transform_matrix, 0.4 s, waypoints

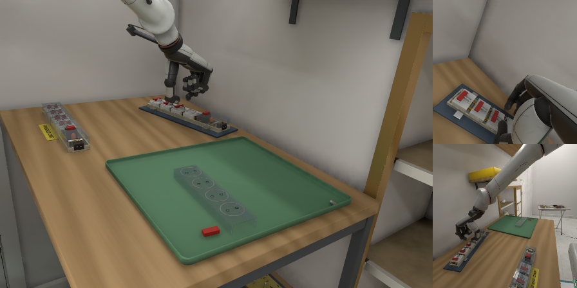R 703 182 52, 2 5 -100, 95 31 3, 15, tips 25 41 155, 24 91 157, 9 63 97, -14 58 85, -30 57 77. Camera 207 -762 365, 51 77 -38, 85 -53 8
matrix: -0.314 0.949 0.017 0.703 0.949 0.313 0.048 0.182 0.040 0.031 -0.999 0.052; gripper: 0.015; thumb: 0.025 0.041 0.155; index: 0.024 0.091 0.157; middle: 0.009 0.063 0.097; ring: -0.014 0.058 0.085; little: -0.030 0.057 0.077

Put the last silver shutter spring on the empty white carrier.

matrix: -0.313 0.950 0.016 0.708 0.949 0.312 0.048 0.170 0.041 0.030 -0.999 0.062; gripper: 0.014; thumb: 0.024 0.041 0.155; index: 0.025 0.091 0.157; middle: 0.009 0.062 0.104; ring: -0.014 0.057 0.092; little: -0.031 0.057 0.081
